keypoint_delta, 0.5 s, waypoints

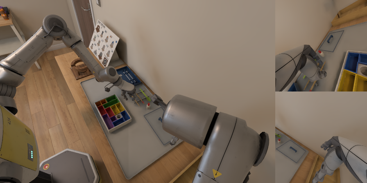R 184 414 190, 0 100 0, 84 0 54, 104, tips 9 -10 133, 25 112 135, 7 113 135, -11 113 131. L -11 716 542, 10 100 -2, -99 10 10, 14, tips 15 -29 134, 16 -72 136, 7 -47 80, -11 -43 71. Base. Camera 802, 4 76 65, 100 -6 0

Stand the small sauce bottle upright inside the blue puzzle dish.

R500500499501500501501500501 L620499484489500484481503539t500500500i500500500m500500499r500500500 B500500500
